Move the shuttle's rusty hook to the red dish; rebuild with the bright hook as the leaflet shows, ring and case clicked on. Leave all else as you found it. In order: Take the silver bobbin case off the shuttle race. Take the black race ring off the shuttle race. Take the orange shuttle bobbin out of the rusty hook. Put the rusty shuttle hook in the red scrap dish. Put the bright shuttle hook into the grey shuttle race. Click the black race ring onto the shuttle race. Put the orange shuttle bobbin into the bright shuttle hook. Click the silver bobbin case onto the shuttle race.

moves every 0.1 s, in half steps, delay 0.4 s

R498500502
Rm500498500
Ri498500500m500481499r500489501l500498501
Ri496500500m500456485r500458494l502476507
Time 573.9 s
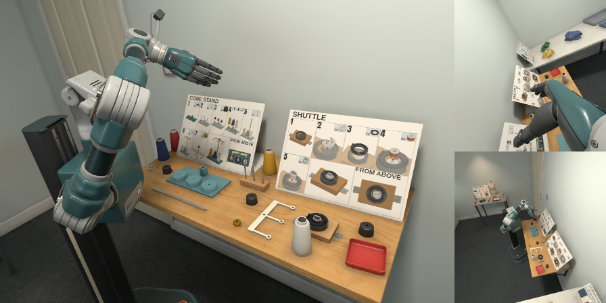C528 R476551496562548562562518423096t515488623i521606624m504606625r487607622l472604602e436547409

Ri495500500m502445462r502437467l506446496
Rm502459456r503450448l507439468
Ri498500500m502483469r502477457l505462455
Rl501489465
Rm500499494l500500486
Rm500500496r500500498l500501494
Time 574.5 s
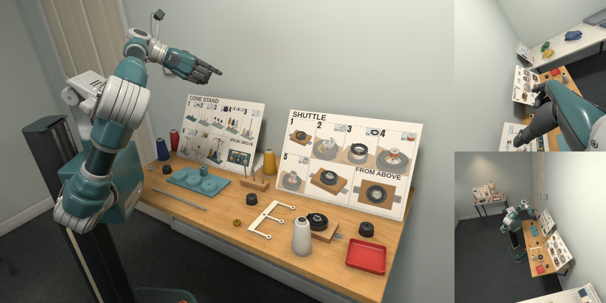C528 R476551496562548562562519423076t515488623i517605624m505552599r488550602l476562605e436547409

Rm500500497r500500498 B499499503
Rr500500498 B498498510
Rr500500498 B495496521
B493494532
Rr500500498 B491491543
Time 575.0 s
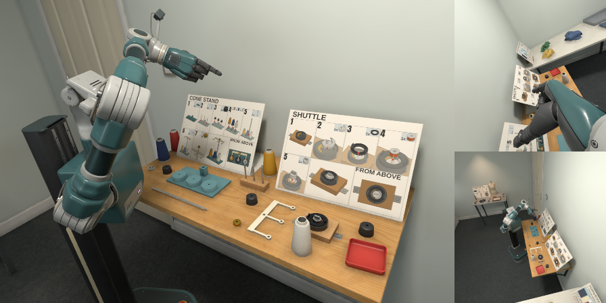C528 R476551496562548562562519423072t515488623i515605624m506544575r490539570l478539561e436547409

Rr500501499 B489489552
Rr500501499 B487488560
B485487567
B484485573
B484484577
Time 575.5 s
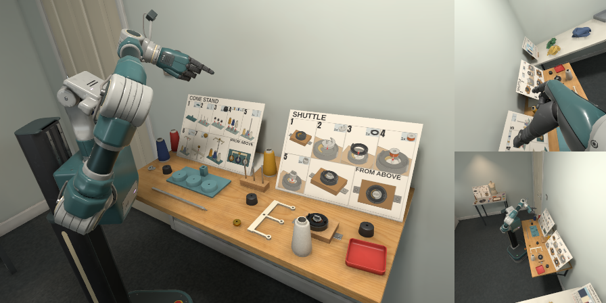C528 R467551504555548568569519430072t515488623i515606624m506544575r490539567l478539560e437547412

B483483580
B483483582
B483483583
B483483581
B483484578
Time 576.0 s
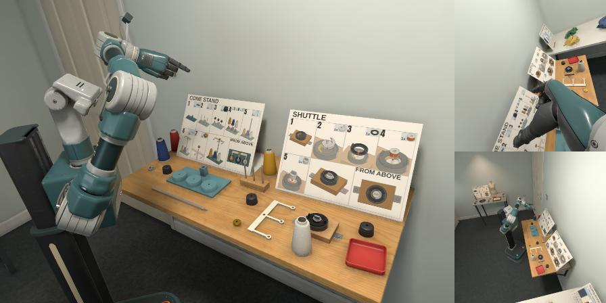C528 R443551518536548580585519450072t515488623i515606624m506544575r490540566l478539560e437547421

B484485574
B486486569
B487487562
B489489553
B490491544
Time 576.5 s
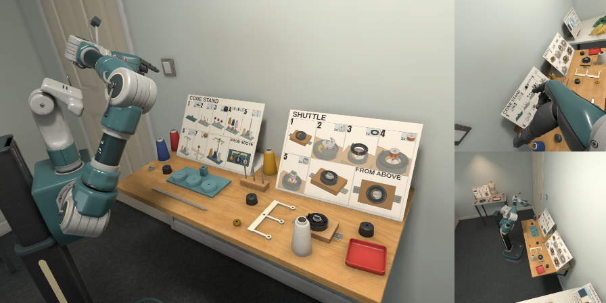C528 R411551525511548587596519477072t515488623i515605624m506544575r490540566l478539560e434547431

B493494535
B495496525
B497498514
hold
hold
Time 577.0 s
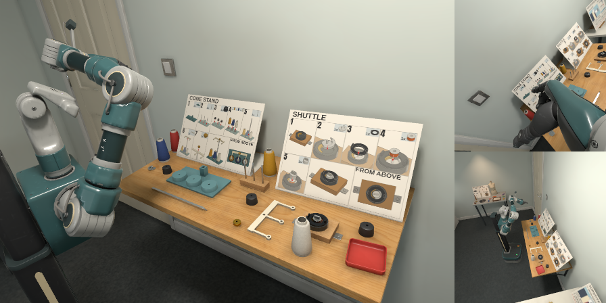C528 R391551525495548587598519496072t515488623i515605624m506544575r490540566l478539560e430547438

hold
B500500501
R496502498500500502500
R496506500498498504500
R494512503495494509500e510502495
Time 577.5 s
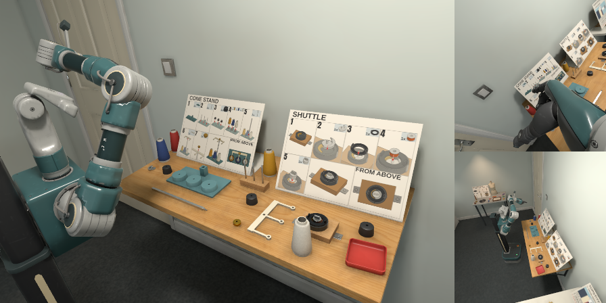C528 R386551525490548587598519500072t515488623i515605624m506544575r490540566l478539560e429547439

R494518503493492515500e511500491
R492522499494492519500e515502490
R490528499492490525500e521506492
R486532499489488529500e523506490
R484532498487488535500e525506487
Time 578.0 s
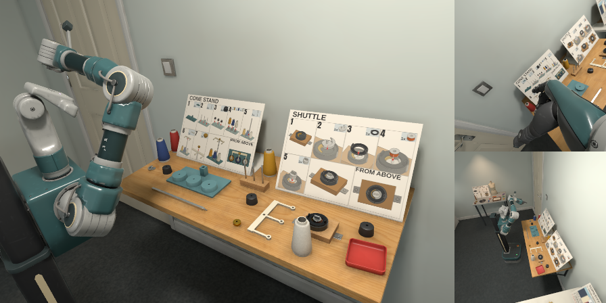C528 R385552525487549586598522502072t515488623i515606624m506544575r490540566l478539560e430548439

R479532494488488541500e529508485
R477530490487488548500e532512483
R475528486485488552500e536514480
R472520485486490560500e538514480
R470510483484492566500e540516478
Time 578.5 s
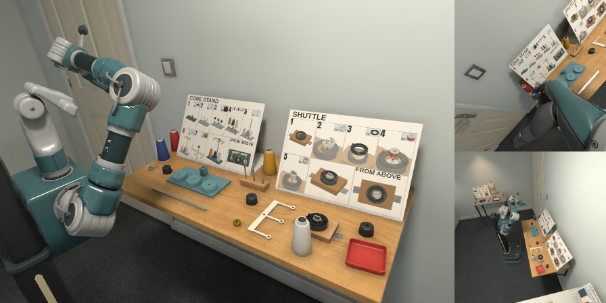C528 R381560525464550579587548509072t515488623i515606624m506544575r490540566l478539560e435548437

R472500481485494572500e542518476
R476488480483498576500e542520474
R482476484482502582500e542522474
R491464489482506586500e543526472
R503450494481512590500e543528470
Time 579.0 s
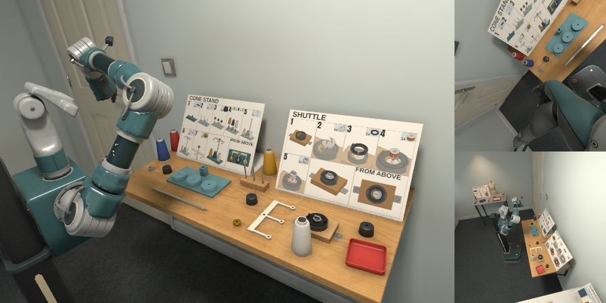C528 R374565521438535570555583507072t515488623i515606624m506544575r490540566l478539560e444552431

R522442500479516594500e543530468
R543436508477522597500e543532466
R566436516477526597500e543534466
R587442524474530599500e541536464
R609452527472534599500e538536462
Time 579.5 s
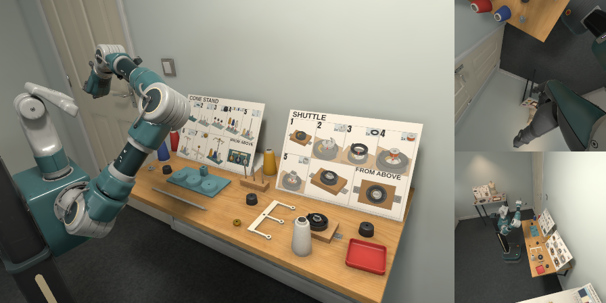C528 R371556518430494571483598491072t515488623i515606624m506544575r490540566l478539560e454557424

R632470531470538599500e536538460
R650490531468542600500e534540458
R668510528467546598500e534542456
R684532516465550596500
R703554500465556596500
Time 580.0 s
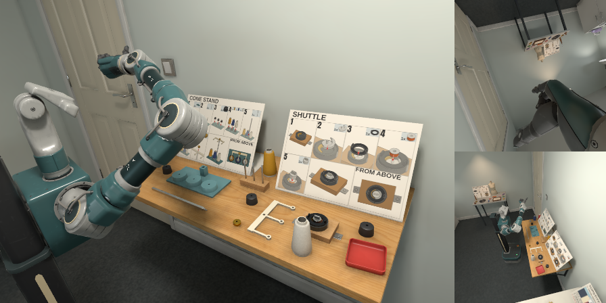C528 R396538524477467591407536489072t515488623i515606624m506544575r490540566l478539560e464565414

R723570474467562594500e526552435
R738584444470568587500e523558423
R740590408474570579500e516558414
R729588377478570566500e509556411
R705584355479566556500e501556411
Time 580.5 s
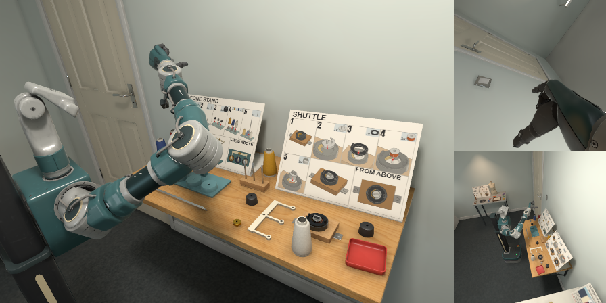C528 R448547529536505593418454534072t515488623i515606624m506544575r490540566l478539560e472575402

R678580344483562548500
R649576339484556542500
R621574339484548538500
R597574346485542536500
R574570356487538531500
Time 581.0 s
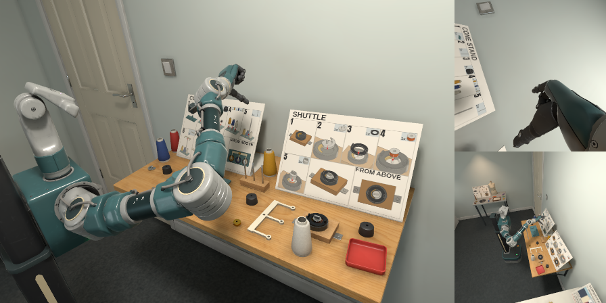C528 R503570503562552559485434574072t515488623i515606624m506544575r490540566l478539560e476589380

R553566366487532529500
R537560382489528527500
R524552397492522525500
R516544414494518523500
R509536431494514519500
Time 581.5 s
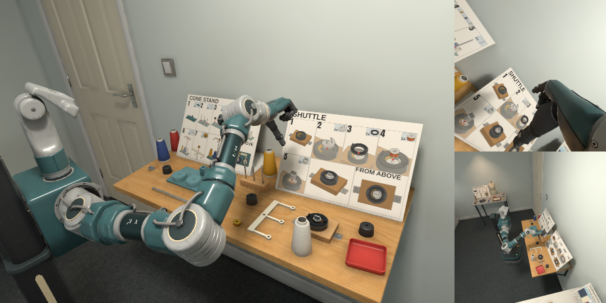C528 R536594458554581523542451576072t515488623i515606624m506544575r490540566l478539560e471601361

R503528451495510513500
R501518468497508508500
R498508482
hold
hold
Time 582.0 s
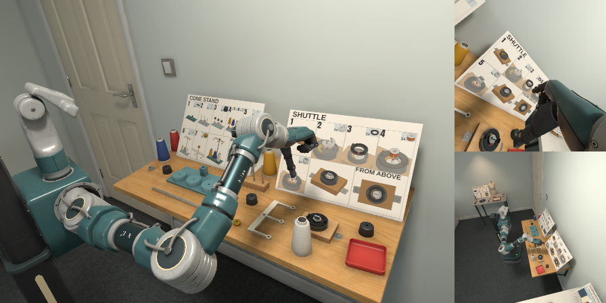C528 R541607434539592509563466570072t515488623i515606624m506544575r490540566l478539560e467608352

hold
hold
hold
R494496501
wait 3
R508500497500500502500t500504501i500496501
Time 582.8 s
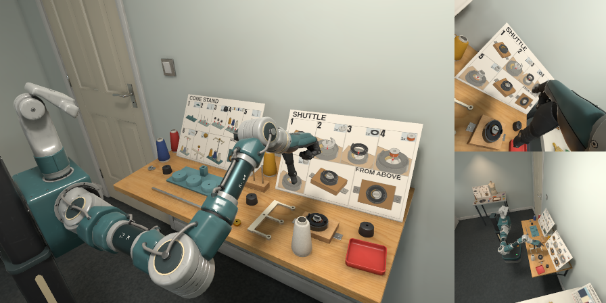C528 R541609430537593507566469569072t515488623i515606624m506544575r490540566l478539560e466609350

R518506496498498504500t500510501i500491501
R524516496499498508500t500511501i500488501
R526528495499498508500t500511500i500487496
R522538496499496508500t500510495i500487489
R516544496499496510500t500512488i501486483
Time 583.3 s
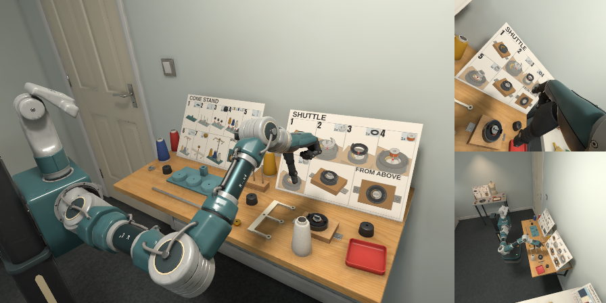C528 R542609430536593507566469569068t515490624i515603625m506544575r490540566l478539560e466609350

R512546497501498510500t501512483i501489487
R510546497501498510500t501510487i501490494
R508548497499496510500t501511493i501490499
R504548500499496510500t500510498i501488500
R502548500499496510500t501511499i501494499
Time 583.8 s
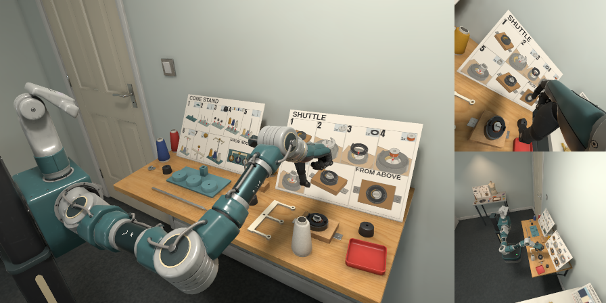C528 R548618429527596507566476571036t516510617i516579611m506544575r490540566l478539560e467609353

R502548498501498510500i501494500
R502548498501498510500t501505500i500497500
R502548498501496510500t500501500i500499500
R500546500499496508500t500501498i501494497m500500498r500500498l501500498
R498542500499498508500t500499500i500499500m501500500r500500499l501500500
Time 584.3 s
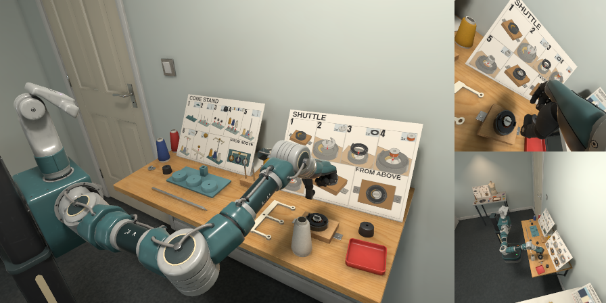C528 R550631429518598508566482573013t517526607i518565608m506544574r490540566l478539560e468611353

R496534500501498508500t500501500i500498500m500500501
R498526500t501509497i501494497m500500499r500500499l500500499e502498504
R498516500500498502500t500502500i500501500m499500500r500500501l500500501
R496508500l500500501
R496506500m500500501r500500501l500500501
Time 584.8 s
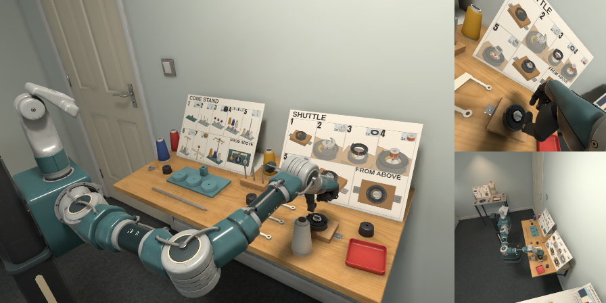C528 R551644429509599508565488575008t518529606i518560607m507544574r490540565l479539559e469612354

hold
hold
hold
R500524500
R502546498
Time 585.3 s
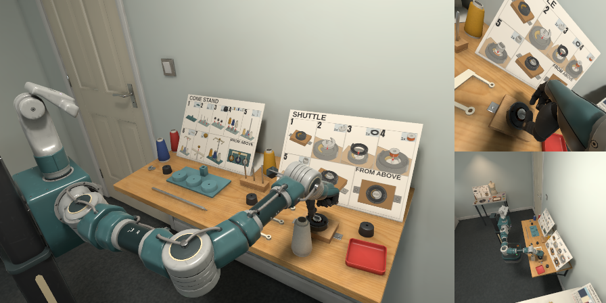C528 R551648429507599508565489575006t518532606i518561607m506544574r490540566l479539560e469612355

R500544498
R498524498
R496510500
hold
hold
Rt500502501i500498501
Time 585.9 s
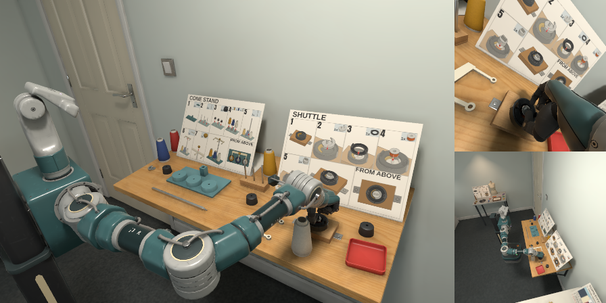C528 R552654428507599508565489575006t518532606i518562607m506544574r490540566l478539560e469614355

Rt500504501i500496501
Ri500495500
Rt500504500i500494499
Ri501494500
Rt500502500i501495500
Rt500502500i500496499
